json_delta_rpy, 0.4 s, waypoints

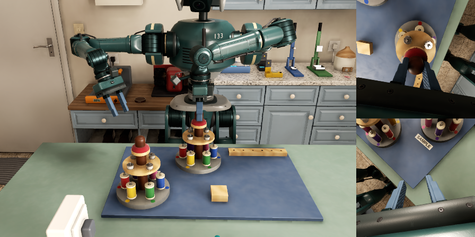R 384 -315 189, 27 39 -88, 82 -57 0, 43. L 445 -25 200, 0 0 -100, -100 3 0, 30. Base. Camera 1435 -66 643, -91 -3 -42, -3 100 -1

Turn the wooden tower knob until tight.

{"right": {"position": {"x": 1.0, "y": 0.4, "z": 0.1}, "rotation": {"roll": -0.1, "pitch": -0.2, "yaw": 0.3}}, "left": {"position": {"x": 0.9, "y": -1.2, "z": 0.3}, "rotation": {"roll": -0.5, "pitch": 0.3, "yaw": -52.6}, "grip": 0.00}, "base": {"forward": 0.2, "left": -0.1, "turn_left": 0.0}}
